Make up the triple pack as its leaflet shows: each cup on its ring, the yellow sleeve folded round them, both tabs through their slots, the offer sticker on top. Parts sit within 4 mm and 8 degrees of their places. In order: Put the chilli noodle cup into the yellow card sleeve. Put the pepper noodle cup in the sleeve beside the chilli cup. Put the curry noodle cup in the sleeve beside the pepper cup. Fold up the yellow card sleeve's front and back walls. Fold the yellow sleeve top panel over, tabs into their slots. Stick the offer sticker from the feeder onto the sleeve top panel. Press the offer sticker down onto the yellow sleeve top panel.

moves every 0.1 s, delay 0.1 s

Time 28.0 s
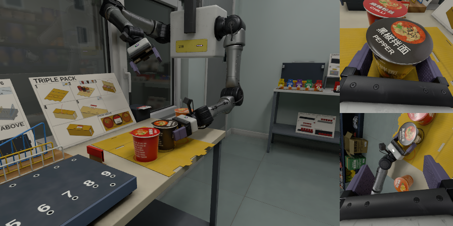C514 R478503464541572443414551502094e421431550 L496565436419521445444500583083e583545526

L497502498
L499502498
L500502499
hold
hold
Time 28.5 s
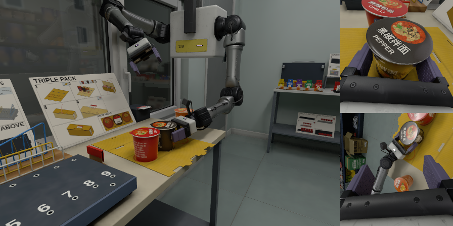C514 R478503464541572443414551502094e421431550 L496566435419521445444500583083e582544525

hold
hold
L500501500501500500511
hold
hold
L500501500500500500500
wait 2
L505499503
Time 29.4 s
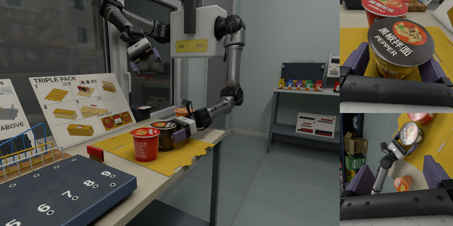C514 R478503464541572443414551502094e421431550 L496566435419521445444500583094e582544525

L513497510
L520490514
L521479515
L518465513e510503521
L514455511
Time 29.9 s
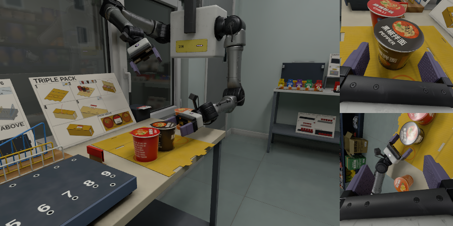C514 R478503464541572443414551502094e421431550 L503560441419521445444500583094e587546532

L513459519502502496500
L514474534505504490500
L517490547508505485500
L517499552509505484500
L517503552509505483500e512500529
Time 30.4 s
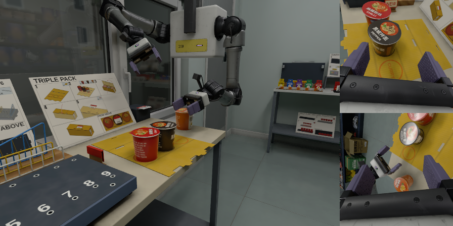C514 R478503464541572443414551502094e421431550 L512545457421538452448501586094e588547546

L516504552509506483500e514499526
L516504553509506483500e514498524
L516504554509506483500e504496530
L516505553509506483500e496495534
L516506553509506483500
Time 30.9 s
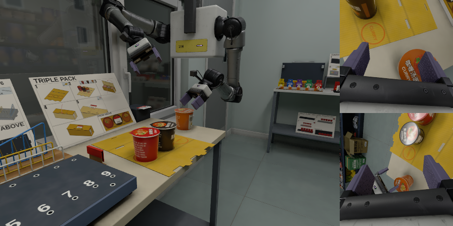C514 R478503464541572443414551502094e421431550 L520547484433567467457502590094e594546561

L515509544508505486500
L514513529505504491500
L509513515
L504507506501501499500
hold
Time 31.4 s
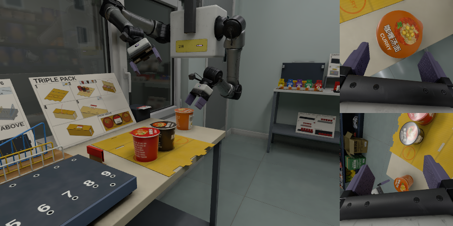C514 R478503464541572443414551502094e421431550 L527552500444579477462500593094e596544573

hold
L498509499
L497517500
L495523499e504499501
L493525498
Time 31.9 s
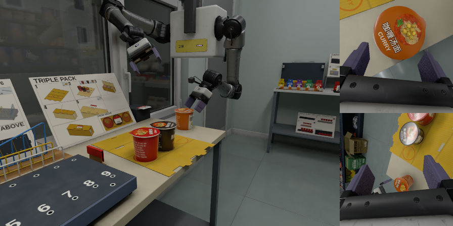C514 R478503464541572443414551502094e421431550 L526558500444580477462500593094e597543575

L491525496
L489522497
L490518497
L492514497
L496508498
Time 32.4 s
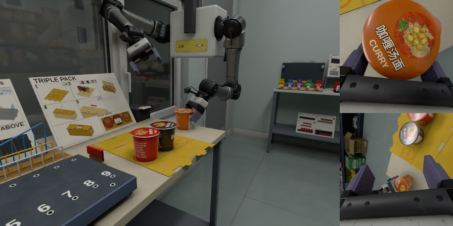C514 R478503464541572443414551502094e421431550 L521568498444580477462500593094e595543574

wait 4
L500500500500500500497
hold
hold
hold
L500500500500500500497
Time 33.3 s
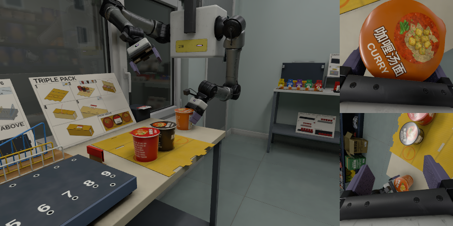C514 R478503464541572443414551502094e421431550 L521569498444580477462500593091e595544574

hold
L500500500500500500497
hold
L500500500500500500497
hold
